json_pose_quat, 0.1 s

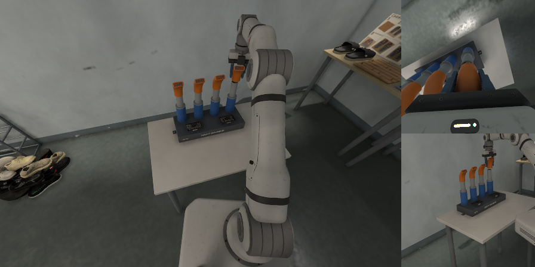R 750 12 307, -1 1 -100, -2 -100 -1, 48. Base. Camera 0 155 753, 62 4 -79, 6 -100 0
{"arm": {"position": [0.750, 0.012, 0.307], "rotation": [0.004, -1.000, 0.008, 0.007], "gripper": 0.048}, "base": [0.000, 0.000, 0.000]}

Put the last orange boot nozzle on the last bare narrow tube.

{"arm": {"position": [0.757, 0.013, 0.301], "rotation": [0.002, -1.000, -0.016, 0.001], "gripper": 0.044}}
